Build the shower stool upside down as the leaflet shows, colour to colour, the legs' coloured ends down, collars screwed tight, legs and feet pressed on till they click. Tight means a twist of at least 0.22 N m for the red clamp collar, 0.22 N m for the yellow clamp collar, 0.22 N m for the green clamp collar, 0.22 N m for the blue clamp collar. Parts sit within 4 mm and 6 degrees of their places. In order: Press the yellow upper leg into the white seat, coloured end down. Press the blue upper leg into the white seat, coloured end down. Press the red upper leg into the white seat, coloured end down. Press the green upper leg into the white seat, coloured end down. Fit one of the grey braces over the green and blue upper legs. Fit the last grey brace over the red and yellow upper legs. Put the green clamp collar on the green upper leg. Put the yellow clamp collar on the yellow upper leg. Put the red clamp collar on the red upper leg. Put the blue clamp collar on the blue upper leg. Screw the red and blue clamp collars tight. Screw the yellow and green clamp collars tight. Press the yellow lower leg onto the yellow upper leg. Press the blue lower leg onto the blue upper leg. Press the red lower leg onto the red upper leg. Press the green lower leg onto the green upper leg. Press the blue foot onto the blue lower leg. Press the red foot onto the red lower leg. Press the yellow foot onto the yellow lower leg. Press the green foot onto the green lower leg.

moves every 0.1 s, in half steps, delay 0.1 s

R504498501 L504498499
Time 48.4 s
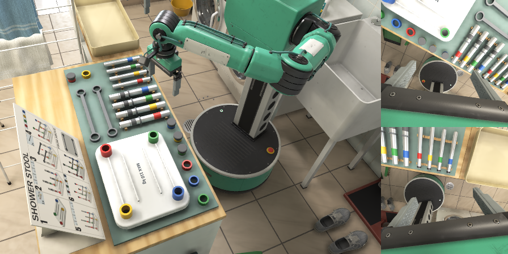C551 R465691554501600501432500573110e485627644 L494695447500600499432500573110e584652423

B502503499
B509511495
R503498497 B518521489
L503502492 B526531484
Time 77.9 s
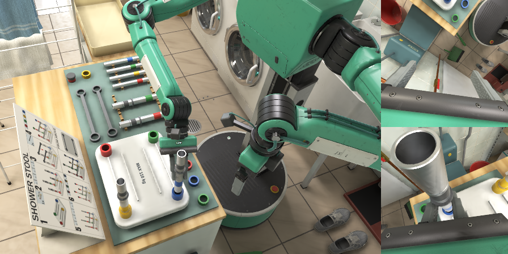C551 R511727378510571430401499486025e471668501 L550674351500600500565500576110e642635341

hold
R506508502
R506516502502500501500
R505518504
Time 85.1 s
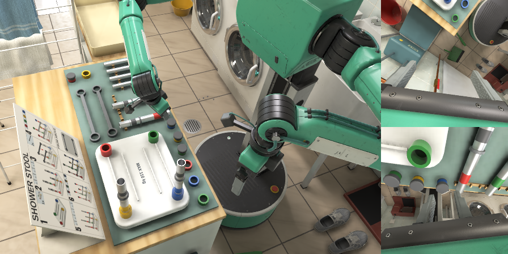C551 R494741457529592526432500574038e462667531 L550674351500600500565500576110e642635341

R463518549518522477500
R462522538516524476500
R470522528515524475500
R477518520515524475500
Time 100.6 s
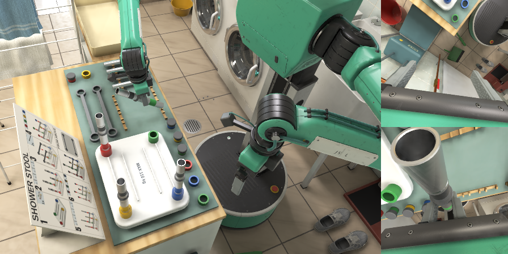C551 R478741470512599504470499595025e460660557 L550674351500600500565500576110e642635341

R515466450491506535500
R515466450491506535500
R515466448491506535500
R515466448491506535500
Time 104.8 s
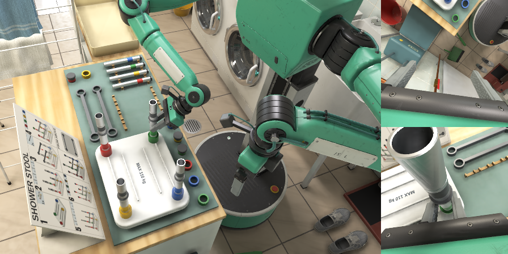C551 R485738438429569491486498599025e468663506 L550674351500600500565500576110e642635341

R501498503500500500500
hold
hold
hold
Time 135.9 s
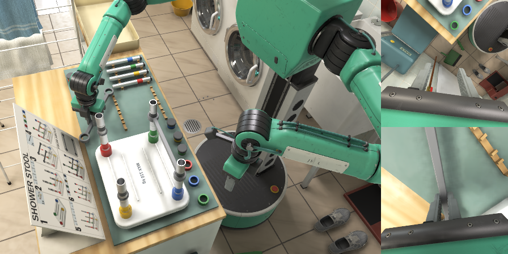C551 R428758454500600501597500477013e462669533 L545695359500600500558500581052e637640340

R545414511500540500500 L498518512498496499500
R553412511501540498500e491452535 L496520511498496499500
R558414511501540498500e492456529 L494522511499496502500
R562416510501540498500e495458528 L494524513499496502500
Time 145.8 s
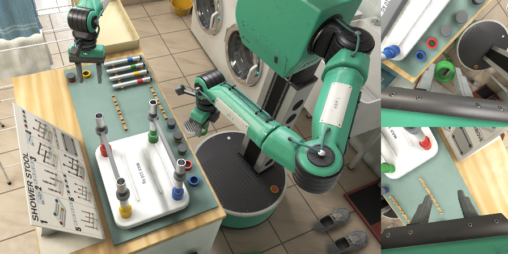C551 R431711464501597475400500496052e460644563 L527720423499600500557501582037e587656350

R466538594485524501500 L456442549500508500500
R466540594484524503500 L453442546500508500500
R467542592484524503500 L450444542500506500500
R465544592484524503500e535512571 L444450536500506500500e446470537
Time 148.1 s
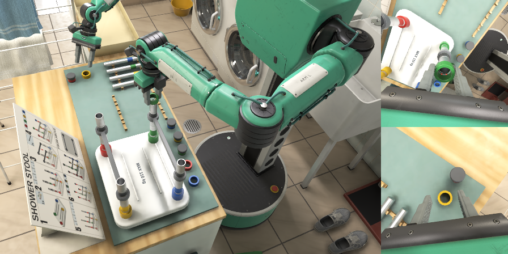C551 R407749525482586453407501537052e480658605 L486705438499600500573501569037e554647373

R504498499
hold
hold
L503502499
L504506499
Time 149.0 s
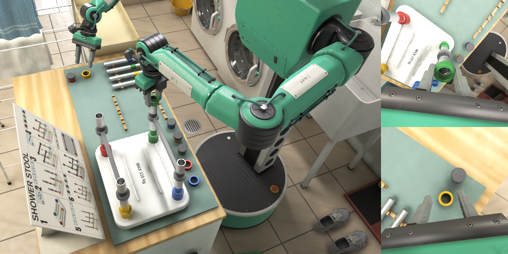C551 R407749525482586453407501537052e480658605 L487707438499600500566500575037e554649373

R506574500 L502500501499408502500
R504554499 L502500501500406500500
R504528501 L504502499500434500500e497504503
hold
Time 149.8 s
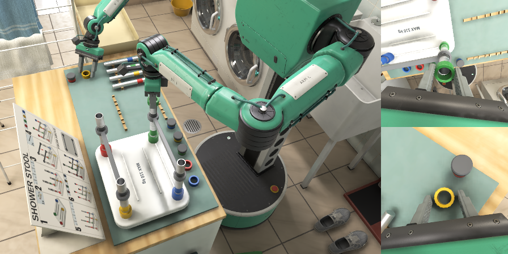C551 R407763525482586453407501537052e478664600 L487707438499600500498500600037e554649373

L504540499
L504552499
L503550499
L504540501
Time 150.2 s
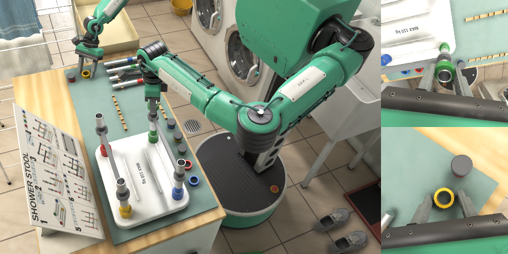C551 R407763525482586453407501537052e478664600 L487714438499600500498500600037e554653373

L504526501
L502516501
L503510499
hold
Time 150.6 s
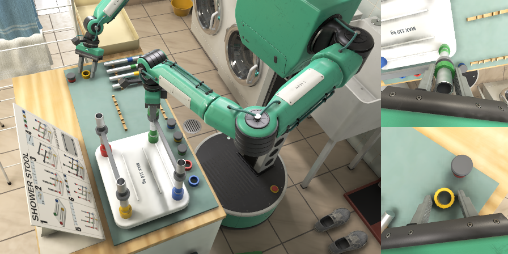C551 R407763525482586453407501537052e478664600 L487721438499600500498500600037e554657373

L504502499
hold
hold
L503498499
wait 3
R503496499500500500460 L503498499500500500513
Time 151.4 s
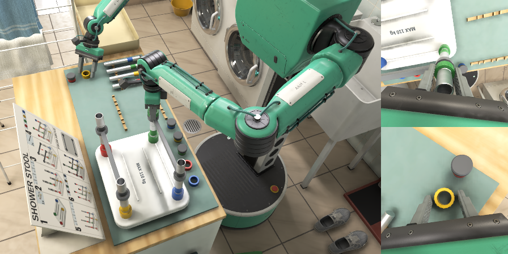C551 R407763525482586453407501537052e478664600 L487721438499600500498500600037e555657373

R503496499500500500460
R503496499502500501460
R504498499501500503490
R507494498499498502490 L506498500
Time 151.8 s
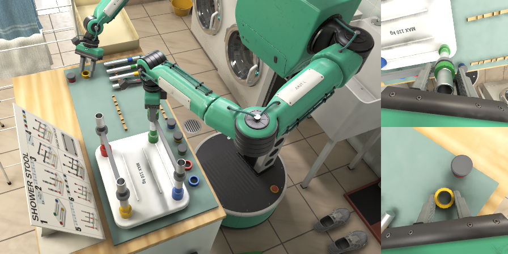C551 R407763525482587453407501537037e478664600 L487721438499600500498500600050e555657373

R516486497500492500490 L513494500499496502500
R527474490500486500500 L519490500499494502500
R541462478500484500500 L524484497500494500500
R553454467500484500500 L529482495500492500500
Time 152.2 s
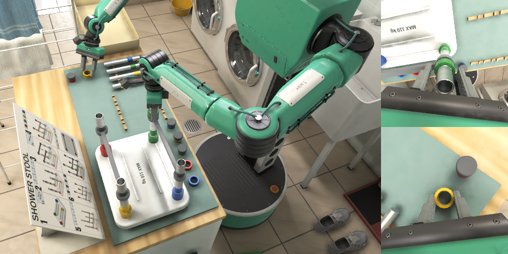C551 R410761524484586452405500532037e479662601 L488721438498600500496500600050e555657372

R568446455500484500500 L534480494500492500500
R574440442500484500500 L540478492500492500500
R575440432500484500500 L549476487500492500500
R574444423500482500500 L557478481500492500500
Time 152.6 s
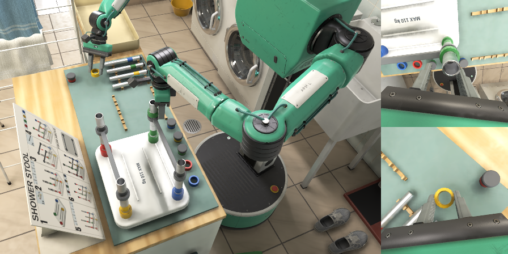C551 R422751515489586451402500521037e481658605 L494717437499600500490500600050e559656369

R570446416500482500500 L562478478501494498500
R567448413500484500500 L563480475501494498500
R563448411501484498500e472494463 L565484471500492500500
R561450411501484498500e468494456 L564488466500492500500e551490462
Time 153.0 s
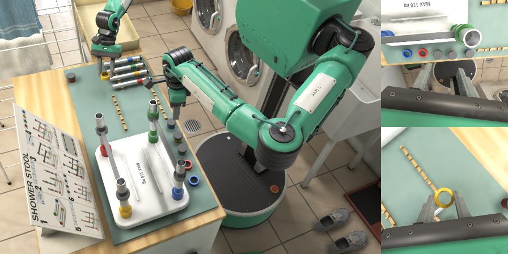C551 R436740499495587450400499509037e479656603 L506712433499600500485500599050e567654361

R559450406498484499500e466498449 L565490465500492500500e552490465
R557452405498484499500e465500442 L563492462501492498500e559496463
R553452404500484500500 L564494460501492498500e563500464
R551452403500484500500 L563494458500492500500e563498468
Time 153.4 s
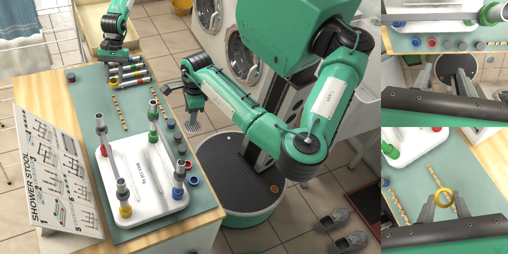C551 R448730480501587450400500498037e472655594 L519710426499600500480500598050e579652353

R550452401500484500500 L561494457500492500500e568494468
R548452400500484500500 L559494456500492500500
R546454399500484500500 L559494454501492498500
R544456399500484500500 L558496454501494498500
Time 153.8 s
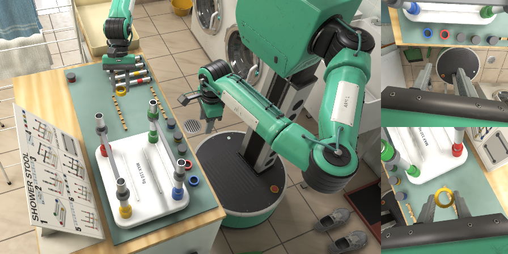C551 R458721460507587451401500486037e465654578 L531709417499600500474500597050e593651347

R540456399498484499500 L558496452500494500500
R538458399497484501500e480490396 L556496451500492500500
R537458396499484502500 L554496451500492500500
R537458396500484500500 L552496450500492500500
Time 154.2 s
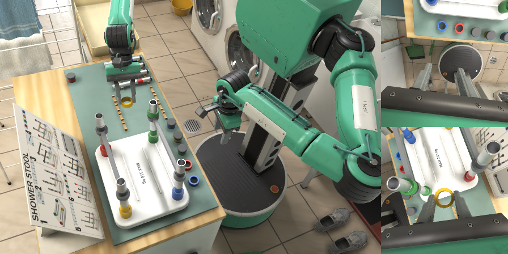C551 R466712439513587452403500475037e460653559 L543709407499600500469499595050e610651342

R533460395500484500500 L552496450498492499500
R528462396500484500500 L551496449498492499500
R527464395498484499500 L549496449500492500500
R523464394497484501500 L549496447500492500500e583488504
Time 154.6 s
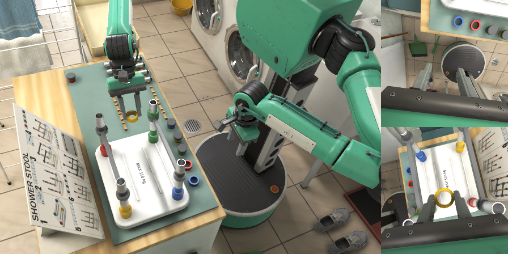C551 R473704417518587455407500463037e459651536 L553708396499600500464500593050e628650340

R519468392499484502500 L547494446500492500500e577486509
R515470391499486502500 L547492448500492500500
R509476391 L545494448500492500500
R500484392 L542494451500494500500
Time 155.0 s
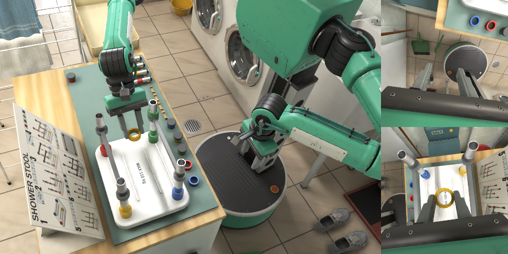C551 R477698394523587457412500453037e464649512 L563707384499600500458500591050e646647342

R490498398498500499500 L537494458499494497500
R482512408 L531494464499492497500
R478522425 L525494470500492500500
R479526442 L521494475500492500500
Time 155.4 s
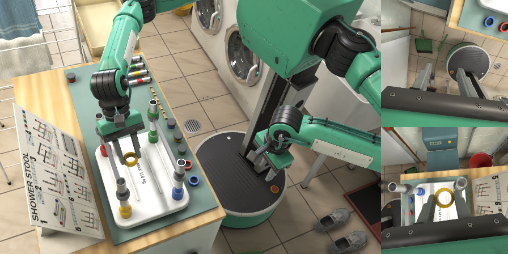C551 R476697372525587457413500451037e475650489 L571707374500600500454500589050e659647345

R480526464 L519494481500492500500
R485522480 L515496486500492500500
R489514494 L508496494
hold
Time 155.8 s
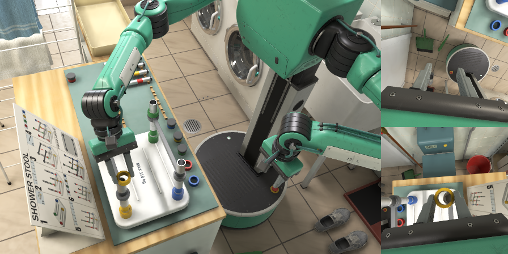C551 R472702362524587456413500451037e485652476 L575706369500600500449500586050e665646347

hold
L501498503
hold
hold
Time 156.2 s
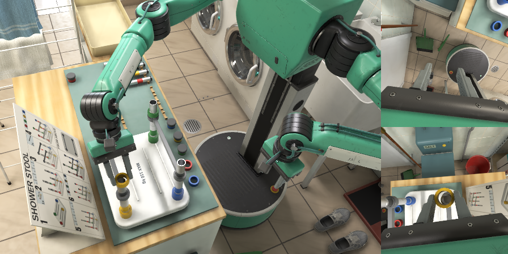C551 R472703361524587456413500451037e486653476 L575706369500600500448500586050e666646347

R502496507 L501498504
R501496509 L498498506
R499498508
R500498506
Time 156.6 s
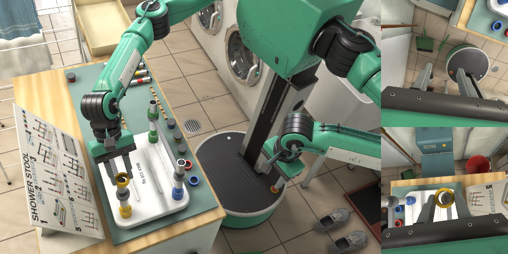C551 R472703362524587456413500452037e485653476 L575706369500600500448500586050e666646347

hold
hold
R499494504
R494492504 L501498504
R494494504498500499500
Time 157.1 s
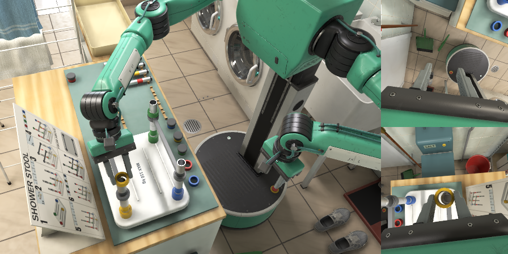C551 R471702362524587456413500452037e485653476 L575706369500600500448500586050e666646347

R499500504498498499500
R501506504500486500500
R503508505500472500500
R503506505500466500500
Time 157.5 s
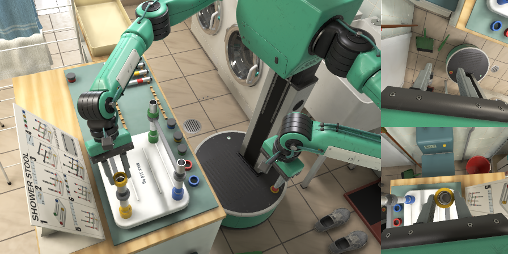C551 R470703362526586457415500448037e487653475 L575706369500600500448500586050e666646347

R504502506502472501500e611482408
R508504509501484503500e589486430
hold
hold
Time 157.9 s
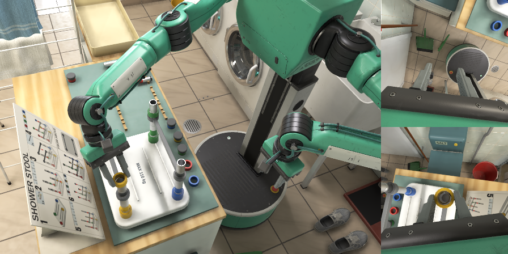C551 R470703362534586463426500433037e503650461 L575706369500600500448500586050e666646347

R505502510500498500500e478510516
R506500513e461512529
R506496513500500500500
R505494510
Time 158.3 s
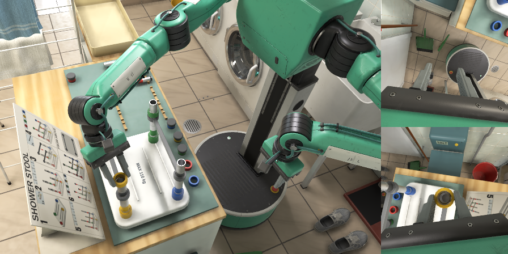C551 R470703362534586463427500432037e499651463 L575706369500600500448500586050e665646347

hold
hold
hold
hold
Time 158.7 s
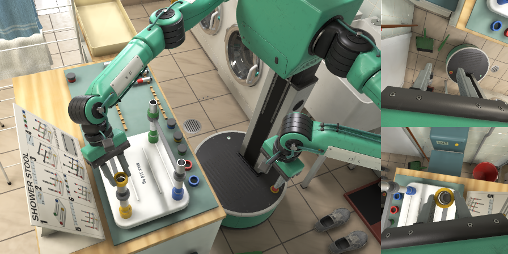C551 R471703362534586463427500432037e497651465 L575706369500600500448500586050e666646347

hold
hold
hold
hold
R503498509501498498500e547492465
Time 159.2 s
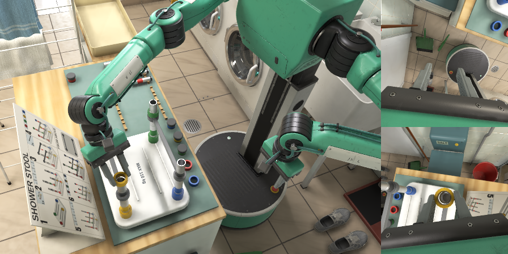C551 R471703362534586463427500432037e497651465 L575706369500600500448500586050e666646347

Re553492461
Re533496477
Re508500494
Re506500496
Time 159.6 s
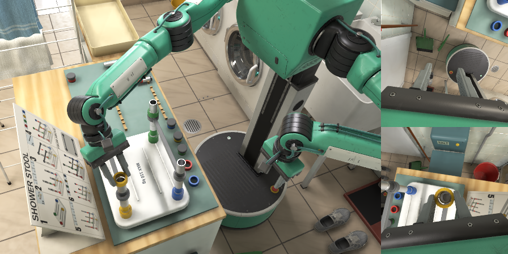C551 R471703362535586463427501432037e503650461 L575706369500600500448500586050e666646347

Re506500496
Re506500496
Re508500496
hold
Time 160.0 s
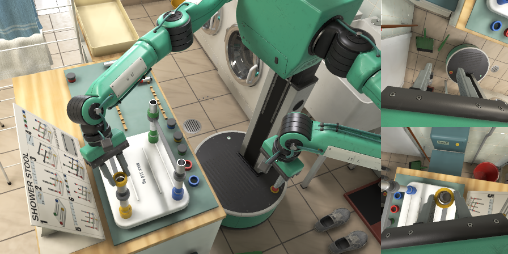C551 R470703362535586463427500432037e503650461 L575706369500600500448500586050e666646347

Re492504506
R505494510e484504511
R505492510e480504515
R503490509e489500509
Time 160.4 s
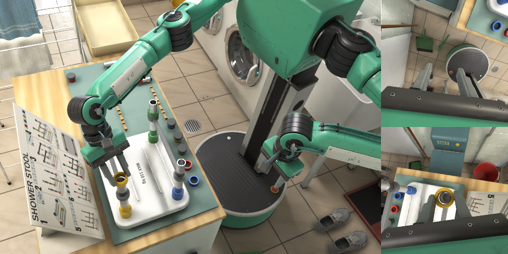C551 R471702362535586463427500431037e502650461 L575706369500600500448500586050e666646347

hold
R504494508499500502500e501498498
Re497502503
hold
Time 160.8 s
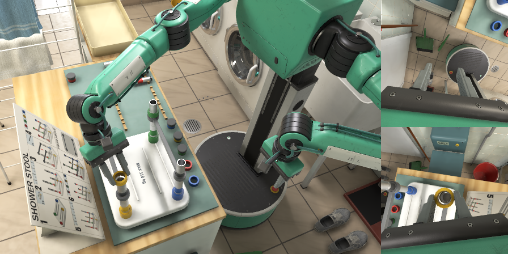C551 R471701362535586463427500432037e501650462 L575706369500600500448500586050e666646347

hold
hold
R505502510499500497500
R504506512
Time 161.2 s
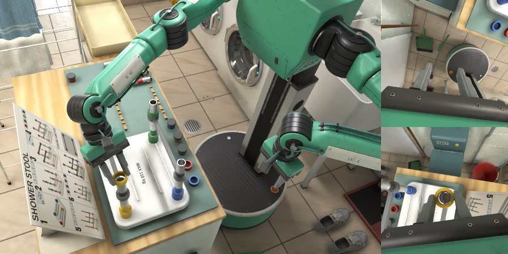C551 R470701362535586463427500431037e499650463 L575706369500600500448500586050e666646347

R506506513
R504500512500498500500e511500491
Re522498484
hold
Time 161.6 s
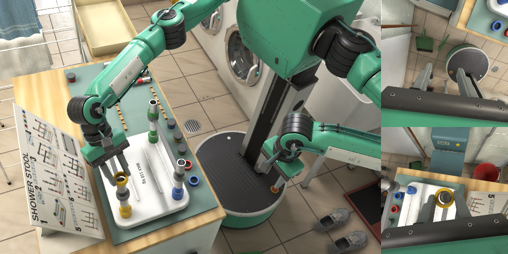C551 R470703363536586463428501431037e499651464 L575706369500600500448500586050e666646347

hold
hold
hold
hold
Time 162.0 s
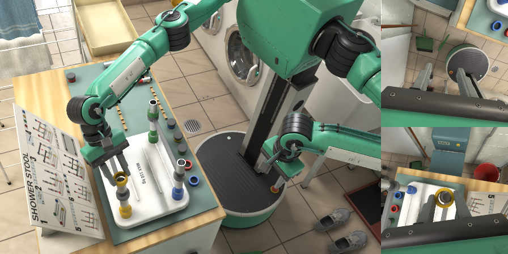C551 R470703362536586463428501431037e501651462 L575706369500600500448500586050e666646347

R508496509
R508494507499500502500
R506492506
R504490508
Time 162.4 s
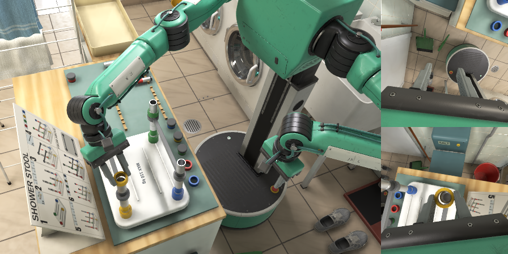C551 R471703362536586463428500431037e500651463 L575706369500600500448500586050e666646347

hold
hold
hold
hold
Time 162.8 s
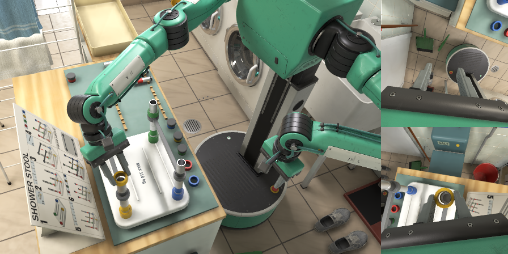C551 R471702362535586463428500431037e500650463 L575706369500600500448500586050e666646347

hold
hold
hold
R503496511
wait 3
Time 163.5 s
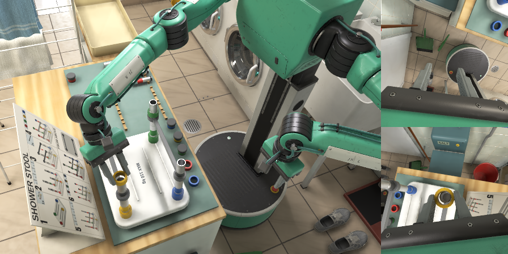C551 R470702362535586463428500431037e500650463 L575706369500600500448500586050e666646347

R508502509e527500482
R510506508e539500473
Re530500478
hold
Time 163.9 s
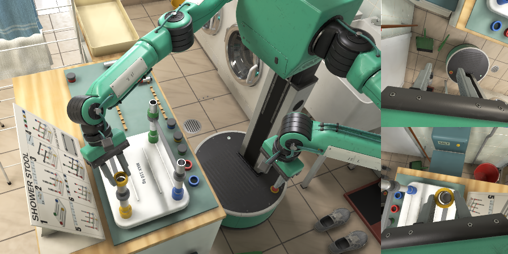C551 R471703362536586463428500431037e504650460 L575706369500600500448500586050e666646347

hold
R503498511500500500500
hold
hold
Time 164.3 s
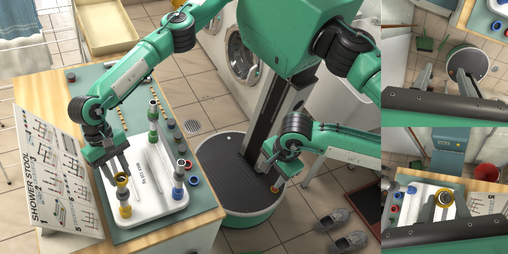C551 R471703362535586463428500431037e505650459 L575706369500600500448500586050e666646347

hold
hold
R503494509
R503492509e484502509
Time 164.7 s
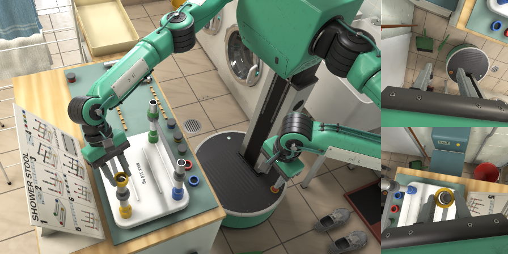C551 R471703362535586463428500431037e505650459 L575706369500600500448500586050e666646347

R503490509
R505490510
R506492508
hold
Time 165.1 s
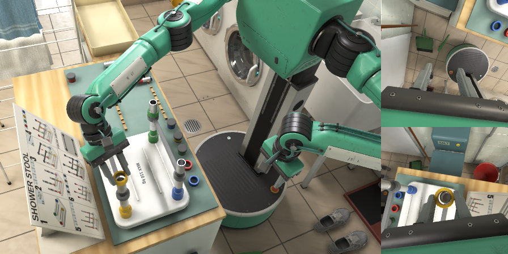C551 R471701362535586464428500431037e503650461 L575706369500600500448500586050e666646347

hold
hold
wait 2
R505498510e513500492
R507498511e519500487
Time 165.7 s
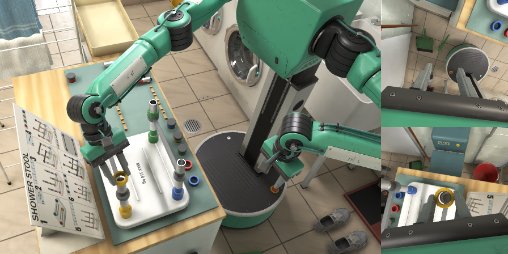C551 R471701362535586463428500431037e503650461 L575706369500600500448500586050e666646347

Re514500490
hold
hold
hold
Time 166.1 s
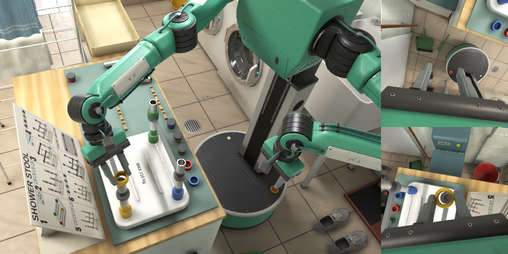C551 R471701362535586463428500431037e506649458 L575706369500600500448500586050e666646347

R503502511
R503506509e481510513
R505504510498498499500
hold
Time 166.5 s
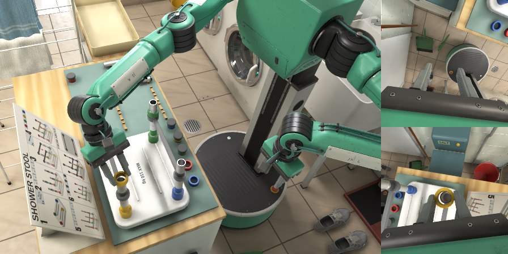C551 R471703362536586464428500431037e505650459 L575706369500600500448500586050e666646347

hold
hold
hold
hold
R505498510
